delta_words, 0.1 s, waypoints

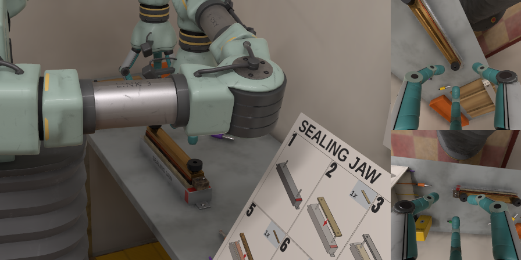R 16 514 1061, 0 100 0, -3 0 100, 59, tips 0 -45 147, 29 17 147, -29 17 147. L -66 530 1265, 0 100 0, -91 0 -41, 58, tips 0 45 147, 29 -17 147, -29 -17 147. Base. Camera 688, 2 44 90, 100 -4 0

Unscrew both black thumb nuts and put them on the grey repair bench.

R left 3 down 17 away 24 ccw 2 close 9t500509500i498499500m502499500 L left 5 down 10 away 9 cw 12 close 9t500491500i499501500m501501500 B500500500
